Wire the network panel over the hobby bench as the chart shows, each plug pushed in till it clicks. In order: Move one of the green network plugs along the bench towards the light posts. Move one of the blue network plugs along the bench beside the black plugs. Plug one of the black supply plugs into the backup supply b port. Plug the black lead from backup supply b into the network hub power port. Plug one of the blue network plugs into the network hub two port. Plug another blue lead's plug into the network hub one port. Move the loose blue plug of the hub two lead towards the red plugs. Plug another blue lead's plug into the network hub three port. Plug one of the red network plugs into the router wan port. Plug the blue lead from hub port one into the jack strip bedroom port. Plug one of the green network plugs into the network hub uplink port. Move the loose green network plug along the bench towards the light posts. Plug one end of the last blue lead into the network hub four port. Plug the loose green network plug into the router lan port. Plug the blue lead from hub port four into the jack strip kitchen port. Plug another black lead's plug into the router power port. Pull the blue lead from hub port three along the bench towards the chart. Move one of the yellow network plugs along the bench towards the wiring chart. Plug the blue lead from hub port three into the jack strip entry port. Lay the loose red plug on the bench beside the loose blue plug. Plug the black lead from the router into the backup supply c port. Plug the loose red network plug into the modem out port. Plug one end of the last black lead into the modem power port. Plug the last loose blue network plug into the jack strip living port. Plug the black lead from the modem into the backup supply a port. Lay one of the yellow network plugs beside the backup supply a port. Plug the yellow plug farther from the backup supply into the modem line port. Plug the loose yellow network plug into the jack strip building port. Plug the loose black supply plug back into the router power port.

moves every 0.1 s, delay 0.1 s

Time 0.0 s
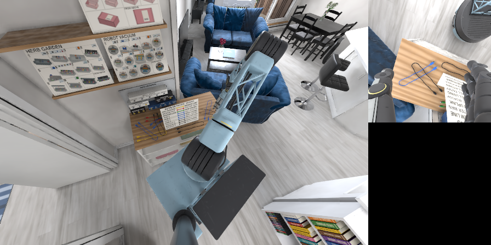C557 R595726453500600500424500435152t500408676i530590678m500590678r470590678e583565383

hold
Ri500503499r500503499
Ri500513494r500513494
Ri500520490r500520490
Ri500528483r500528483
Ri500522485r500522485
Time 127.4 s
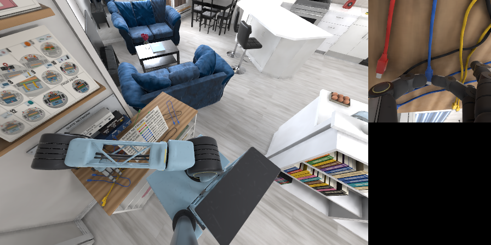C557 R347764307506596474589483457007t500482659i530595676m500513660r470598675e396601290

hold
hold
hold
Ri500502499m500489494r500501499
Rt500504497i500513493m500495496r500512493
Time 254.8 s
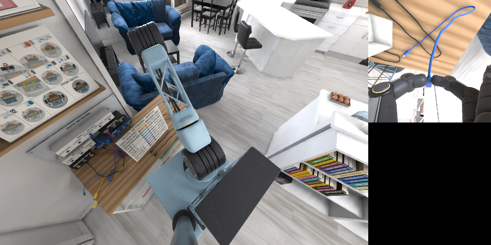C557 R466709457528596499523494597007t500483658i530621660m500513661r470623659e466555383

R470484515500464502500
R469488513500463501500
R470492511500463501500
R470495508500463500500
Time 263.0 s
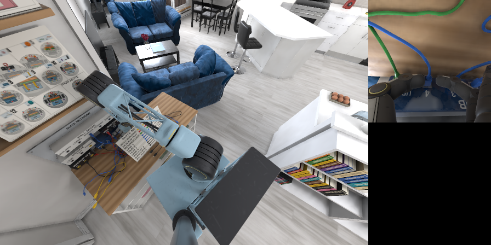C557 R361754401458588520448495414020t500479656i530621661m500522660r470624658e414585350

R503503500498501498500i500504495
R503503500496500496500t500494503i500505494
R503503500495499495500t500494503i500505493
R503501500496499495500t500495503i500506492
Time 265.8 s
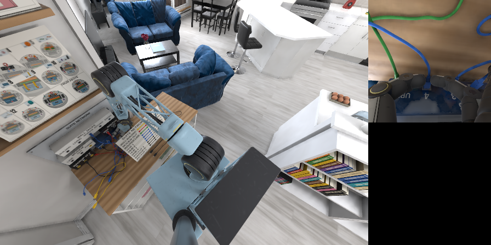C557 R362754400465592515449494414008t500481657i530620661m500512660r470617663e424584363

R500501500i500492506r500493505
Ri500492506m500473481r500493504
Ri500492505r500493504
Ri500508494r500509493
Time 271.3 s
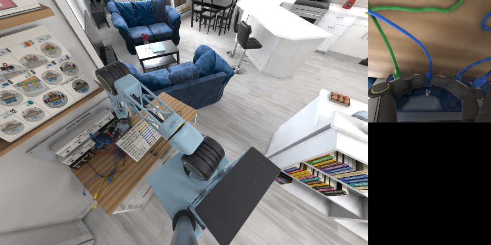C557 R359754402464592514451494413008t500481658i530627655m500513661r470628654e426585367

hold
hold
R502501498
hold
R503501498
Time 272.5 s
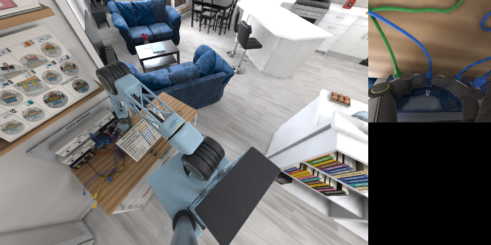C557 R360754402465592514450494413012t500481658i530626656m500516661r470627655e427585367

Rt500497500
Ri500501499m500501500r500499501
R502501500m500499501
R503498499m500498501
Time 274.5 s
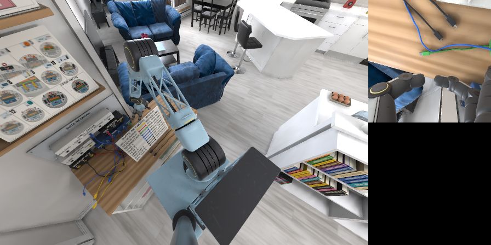C557 R405738446495596529442521421016t500479658i530622659m500519660r470624657e452573385

R517529515502536504500
R512522513503538505500
R507516510504538505500
R503512509504538506500
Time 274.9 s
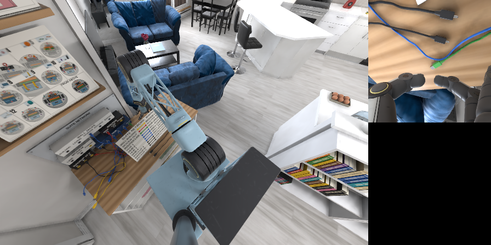C557 R412749452505595532408517465016t500479658i530622659m500519660r470624657e441583382

R501509509505538507500
R499507509506537507500
R493503505507534508500
R487500501507530509500
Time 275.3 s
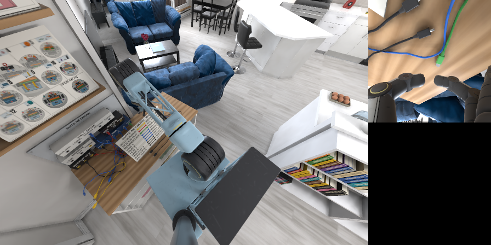C557 R411752455513593534402506520016t500479658i530622659m500519660r470624657e432590375

R486500499507523508500
R487502500506517506500
R492506501504511503500
R499509502502506501500
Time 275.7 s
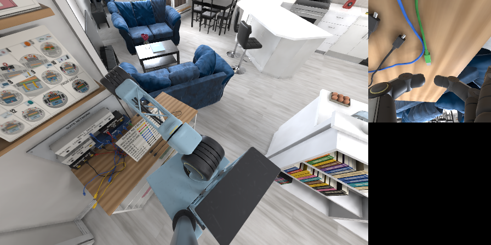C557 R406753456515591538412495547016t500479658i530622659m500519660r470624657e424595369

R502506502
hold
hold
hold
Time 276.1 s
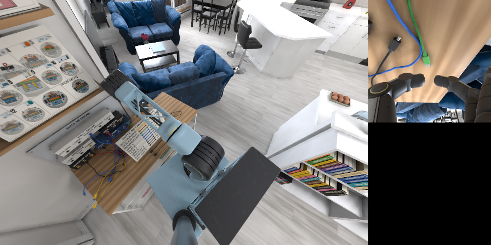C557 R406754456515591538413494549016t500479658i530622659m500519660r470624657e423597369

R500505498500498500500t500499500m500501500
R500509497500495500500t500498500m500502500
R500515495500492499500
R500518495500492500500
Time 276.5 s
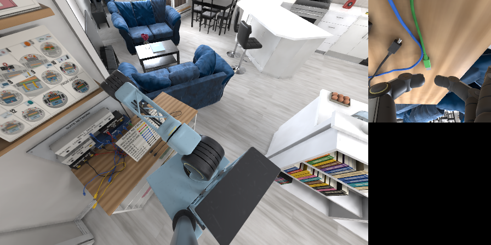C557 R406758455513591539410495543019t500478658i530622659m500520660r470624657e423599368

R500519496500494500500
R500518498500496500500
R500513499
R500508500
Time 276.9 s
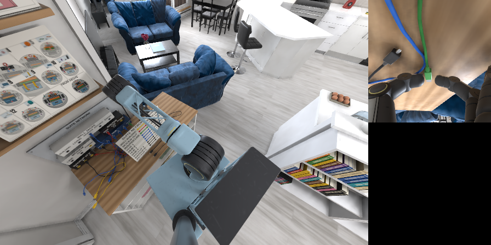C557 R406765454511591540407495537020t500477658i530622659m500521660r470624657e422605368

hold
Ri500502498
R497502500i500504496
R494501499i500502498
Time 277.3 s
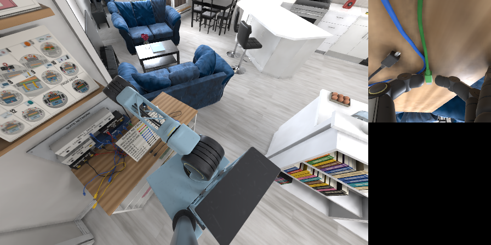C557 R406766454510591540407495537020t500477658i530622659m500521660r470624657e421605369

R492501496
R492502494i500503497
R494502493t500501500
R497502494i500504496
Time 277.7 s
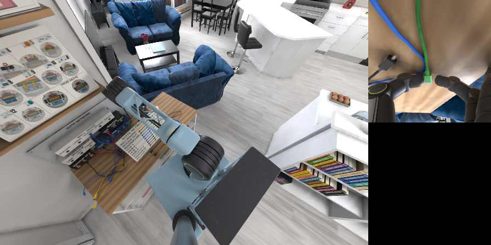C557 R403766452510591540407495537020t500477658i530622659m500521660r470624657e420605367

R499503496
R499504497i500505495
R499504498t500500501
R499504498i500505495
Ri500505494
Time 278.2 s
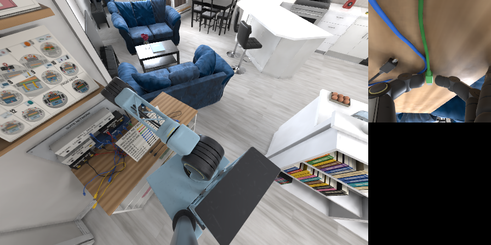C557 R403766451510591540407495537019t500478657i530624658m500521660r470624657e420606367

Rt500499502i500505494
Rt500500502i500503497m500498500
R499502499501500502500t500503501i500501499m500495500
R500500499501500503500t500504501m500495500
Rm500495500
R499502500t500504501i500502498m500495500
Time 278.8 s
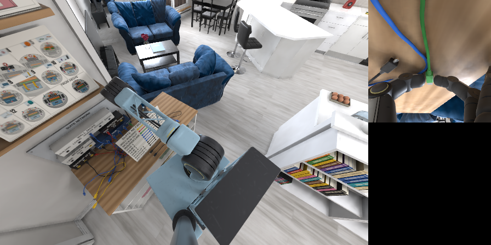C557 R403766451508591540407493536013t500481658i530623659m500517660r470624657e420605366

Rt500499500m500499499
Rt500502499i500501499m500494497r500498502
Rt500506497i500497502m500490494r500493506
R499501500t500508497i500493505m500488494
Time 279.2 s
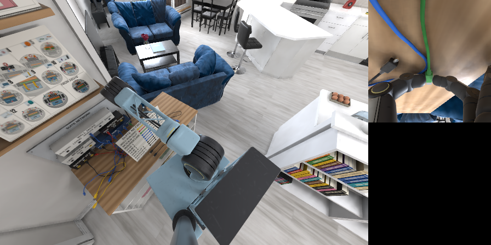C557 R403766451508591540407493536010t500481657i530621660m500514660r470624658e420605366

R499498501t500507497i500492506r500492506
R501495504t500507497i500493505r500492506
R504494511501499500500i500495504m500489494r500492506
R505494517501498501500i500498502r500492505
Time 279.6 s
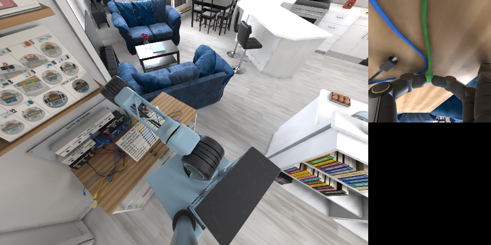C557 R404764453508591541407492536008t500482658i530609669m500514660r470614666e421603367

R505497521500498501500m500488494r500492505
R505499523500498501500r500492505
R506502521500498501500i500499500r500492505
R504504517501498501500
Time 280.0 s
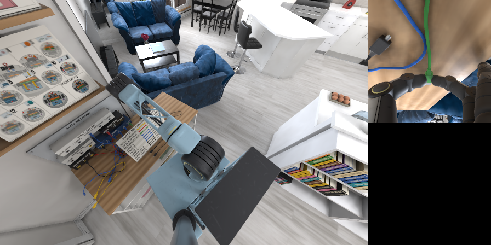C557 R406763462505591541406490533008t500482658i530609670m500514660r470604672e427604374

R503505511i500497502
R501504506500499500500i500494503r500499500
R501503502
R501502501500500500500i500495503r500499500
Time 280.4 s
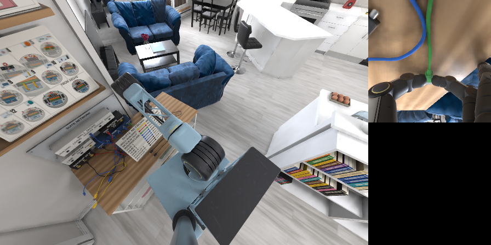C557 R406765466503591542406489531008t500482658i530607670m500513660r470599675e429606377

Ri500493504r500497501
hold
Rt500505497i500496502m500491495
R502502500t500502499i500499501m500497499r500501500
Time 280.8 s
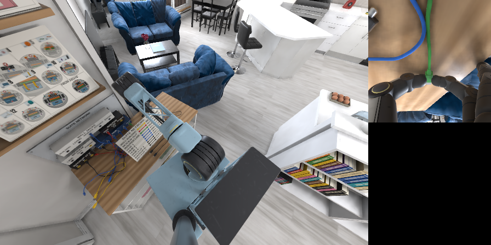C557 R406765466502591542406488531008t500482658i530606671m500514660r470596676e429606377

R502503500t500499500i500501500m500501500r500502499
hold
R500502500t500499500i500499500
Rt500499500i500501499m500501500
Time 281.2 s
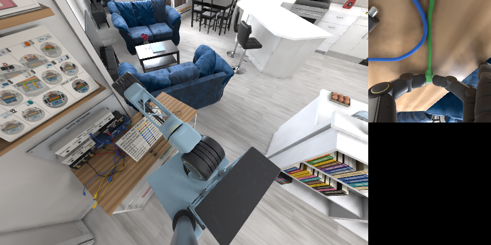C557 R407766466502591542406488531011t500481658i530609669m500515660r470598675e429606377

Rt500496500m500503500
R499501496500501497500t500495500i500497502m500504499
R497502493499501496500
R496502491499500496500t500499500i500494503
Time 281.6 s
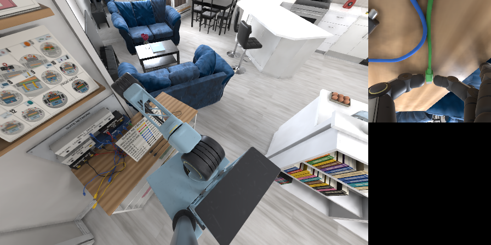C557 R406766465504591542406490532018t500477658i530611668m500519660r470598675e427607376

R497504492499500496500i500493504
R498506494t500501500
R499507495
R500507497
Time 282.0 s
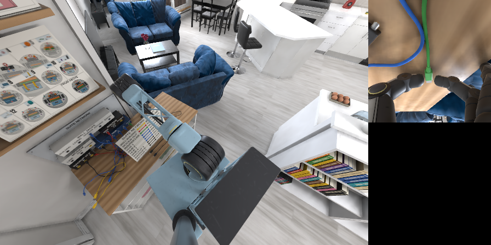C557 R405766463505591541406490533019t500477658i530611667m500519660r470598675e426607375

R499507496i500492505
hold
Ri500491506
hold
